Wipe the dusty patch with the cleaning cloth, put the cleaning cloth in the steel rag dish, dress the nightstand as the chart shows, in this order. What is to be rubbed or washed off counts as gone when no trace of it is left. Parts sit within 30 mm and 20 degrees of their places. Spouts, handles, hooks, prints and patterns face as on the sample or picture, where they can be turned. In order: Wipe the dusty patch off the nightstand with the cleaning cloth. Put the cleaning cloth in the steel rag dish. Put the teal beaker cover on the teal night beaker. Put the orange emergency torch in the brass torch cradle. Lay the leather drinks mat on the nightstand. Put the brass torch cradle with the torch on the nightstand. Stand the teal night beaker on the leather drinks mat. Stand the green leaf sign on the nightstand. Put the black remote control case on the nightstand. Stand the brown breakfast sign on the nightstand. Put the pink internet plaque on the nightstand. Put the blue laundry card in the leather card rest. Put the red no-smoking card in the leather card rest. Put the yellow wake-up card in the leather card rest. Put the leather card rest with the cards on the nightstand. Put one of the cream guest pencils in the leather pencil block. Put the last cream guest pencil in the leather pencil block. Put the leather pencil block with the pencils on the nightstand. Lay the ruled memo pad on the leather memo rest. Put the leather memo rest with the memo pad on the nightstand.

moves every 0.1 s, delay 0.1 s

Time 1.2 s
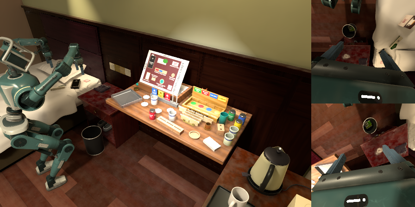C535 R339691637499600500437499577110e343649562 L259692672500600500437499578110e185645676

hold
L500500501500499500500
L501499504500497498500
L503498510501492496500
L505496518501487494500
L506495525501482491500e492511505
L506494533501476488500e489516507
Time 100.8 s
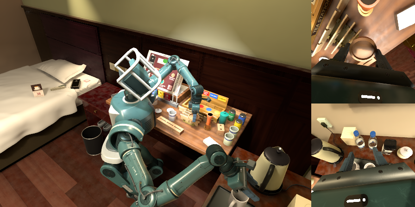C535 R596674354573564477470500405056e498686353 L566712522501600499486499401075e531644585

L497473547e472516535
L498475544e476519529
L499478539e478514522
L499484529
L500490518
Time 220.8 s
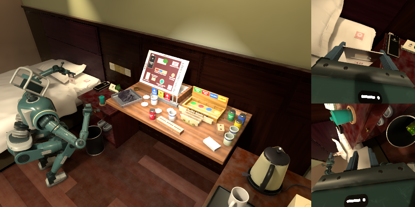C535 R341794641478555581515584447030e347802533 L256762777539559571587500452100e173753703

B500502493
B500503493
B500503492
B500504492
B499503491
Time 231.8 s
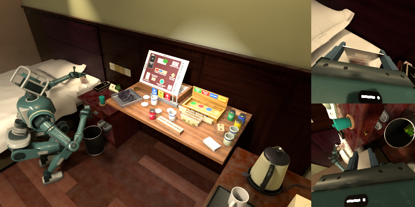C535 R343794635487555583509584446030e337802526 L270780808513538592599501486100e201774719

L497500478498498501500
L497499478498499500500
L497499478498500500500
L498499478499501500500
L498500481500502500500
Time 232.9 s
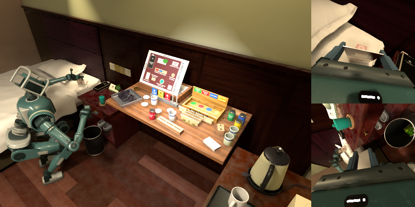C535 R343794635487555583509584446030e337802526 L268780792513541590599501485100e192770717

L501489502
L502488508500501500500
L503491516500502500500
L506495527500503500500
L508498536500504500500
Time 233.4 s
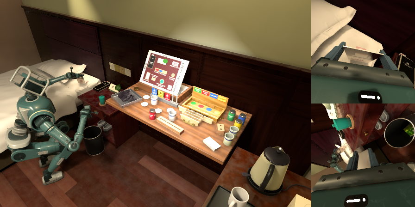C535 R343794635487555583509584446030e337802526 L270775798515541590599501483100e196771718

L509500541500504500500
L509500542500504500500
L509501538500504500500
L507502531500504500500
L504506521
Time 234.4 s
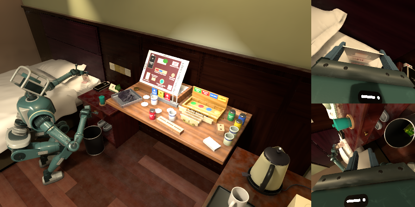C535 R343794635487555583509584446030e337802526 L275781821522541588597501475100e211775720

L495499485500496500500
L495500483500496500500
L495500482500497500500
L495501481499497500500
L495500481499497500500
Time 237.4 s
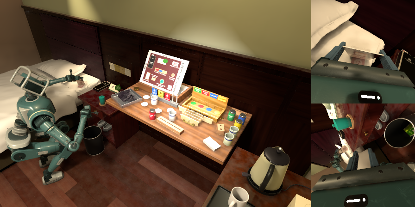C535 R343794635487555583509584446030e337802526 L268781789512542590599501487100e191771717

L501502508
L502498510
L502497511
L502497511
L501497510
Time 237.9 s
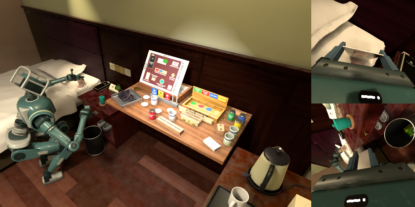C535 R343794635487555583509584446030e337802526 L269781794512542590599501487100e194773717

L502498510
L502499510
L501500509
L500499505
L501499501
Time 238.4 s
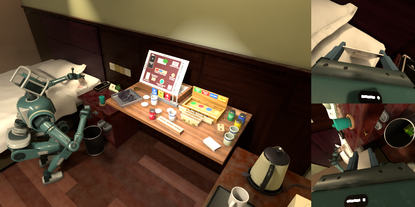C535 R343794635487555583509584446030e337802526 L269780798512542590599501487100e197774718

hold
hold
L500502500
L500504500
L500505500
L500505500
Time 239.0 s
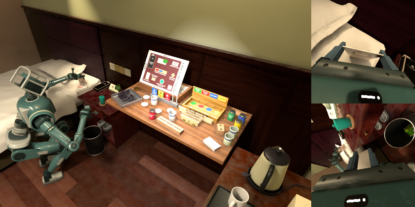C535 R343794635487555583509584446030e337802526 L270781798512542590599501487100e197774718

hold
hold
hold
L501500505
L501499509
L502498512
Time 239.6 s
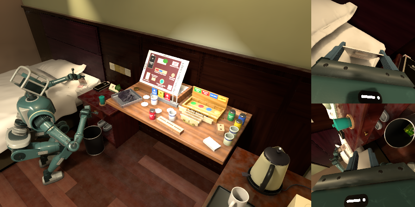C535 R343794635487555583509584446030e337802526 L270782800512542590599501487100e198775718

L502497512
L502497512
L502497511
L502498511
L502498511
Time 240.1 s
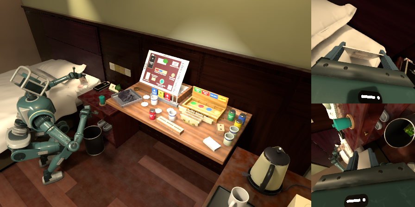C535 R343794635487555583509584446030e337802526 L271781806512542590599501487100e202776719

L501500507
hold
hold
L500499498498500500500
L499498496495500501500
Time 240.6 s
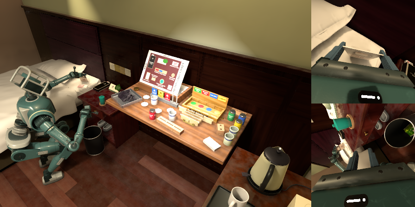C535 R343794635487555583509584446030e337802526 L271781808512543590599501487100e204776719

L499497493492500501500
L498498491490500501500
L498498489489500501500
L498498489489500502500
L498497490489500502500
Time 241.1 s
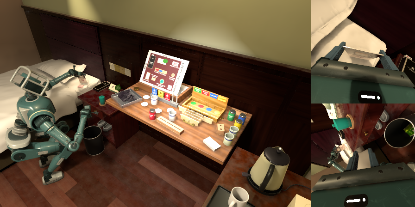C535 R343794635487555583509584446030e337802526 L270780803510560580599501487100e206774720

L498497491490500501500
L499500493492500501500
L499505496
L499507499498500500500
L499508500500500500500
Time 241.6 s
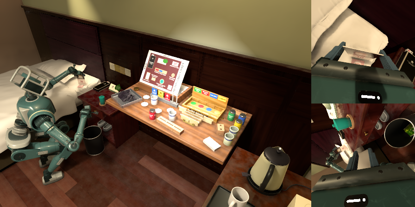C535 R343794635487555583509584446030e337802526 L269781800510567573599501486100e207773720

L500505500503500500500
L500502500506500499500
L500502502510500499500
L500501502512500499500
L500501501513500499500
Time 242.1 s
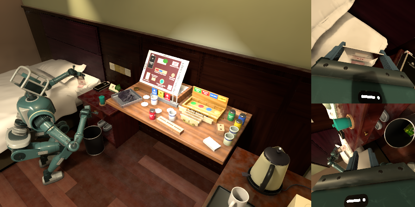C535 R343794635487555583509584446030e337802526 L269781800511555583599500486100e202774719

L500501501513500499500
L500501501511500499500
L500501501508500500500
L500502501
hold
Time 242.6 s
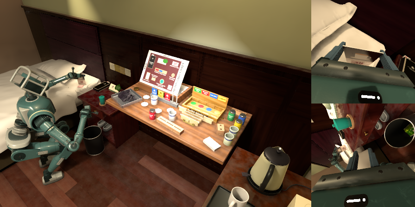C535 R343794635487555583509584446030e337802526 L270780801512542590599500486100e198774718

hold
L500500501500502500500
L500499500499503500500
L499499498498502500500
L499499494497501501500
L499499490497500501500
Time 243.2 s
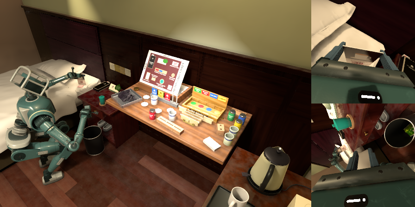C535 R343794635487555583509584446030e337802526 L269780800515544588599500483100e196773718

L499499487
L498500486
L498500486499499500500
L498500486
L499500488
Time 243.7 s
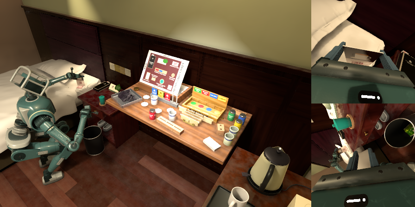C535 R343794635487555583509584446030e337802526 L269780792514547587599501484100e193771717

L499500493
hold
hold
hold
L501496504
L501492507
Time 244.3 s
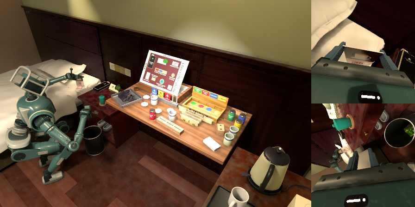C535 R343794635487555583509584446030e337802526 L268780791514547587599501484100e193771717

L501483505
L502476500
L505476494500502500500e506494503
L509482488499504500500
L516489476498507501500
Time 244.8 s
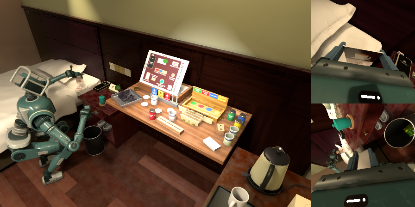C535 R343794635487555583509584446030e337802526 L270770790516547587598501482100e195769718

L524495465498509502500
L530498457497511502500
L533499453496512502500
L533499451496513502500
L533499451496513502500
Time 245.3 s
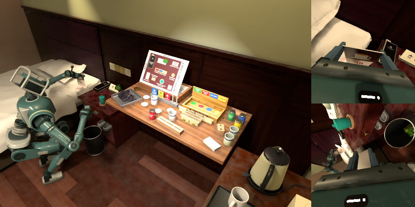C535 R343794635487555583509584446030e337802526 L284768770529552580593502465100e201772719

L533498451496513502500
L533498451496513502500
L532499451496513502500
L532499451496513503500
L532498451496513502500
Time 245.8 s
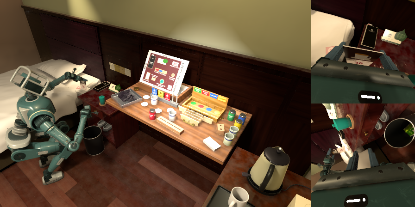C535 R343794635487555583509584446030e337802526 L301768744544559567582503443100e216776720

L533498450496513502500e534498499
L532498450496513502500e532491499
L531498451496513502500e530487499
R500501500 L529499454496512502500e529488498
L526499459496511502500e528492496
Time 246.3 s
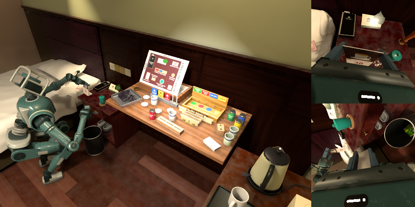C535 R343794635487555583509584446030e337802526 L318767718556565551567502426100e233772719

L519499471497508501500
L512499482498505501500
L506499491
hold
hold
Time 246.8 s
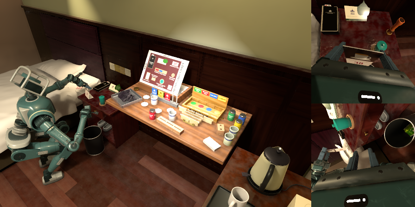C535 R343794635487555583509584446030e337802526 L325767707559568543559500419100e241771718

hold
hold
hold
L499501500
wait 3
R500497500 L500497500
R500491500e500491500 L500490500e500491500
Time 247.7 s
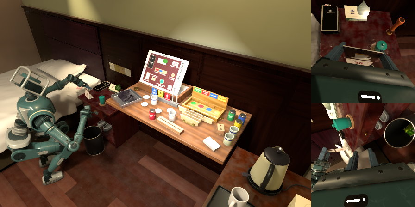C535 R343794635487555583509584446030e337802526 L325767707559568543559500419100e240771718

R500482500e499483500 L500482500e500483500
R500477500e499477500 L500476500e500477500
R500477500e500477500 L500477500e500477500
R500479500e500478499 L500479500e499479500
R500486500e499484498 L500487500e498485500
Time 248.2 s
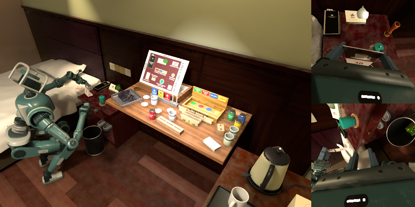C535 R343782635487555583509584446030e337791526 L325755707559568543559500419100e241760718

L500495500
hold
hold
hold
hold
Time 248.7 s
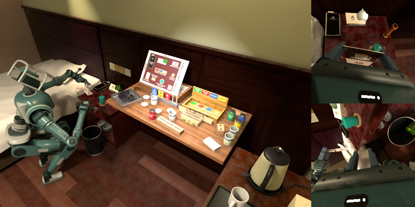C535 R343781635487555583509584446030e337789526 L325754707559568543559500419100e240758718

B500500503
B500500516
B500500534
B500500547
B500500547
B500500536
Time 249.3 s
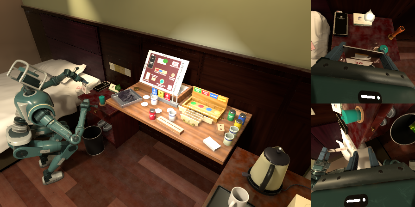C535 R337781647477555580515584447030e344789538 L310754717553568550568500427100e225758717

B500500517
B500500504
B500500500
B500500502
B500500503
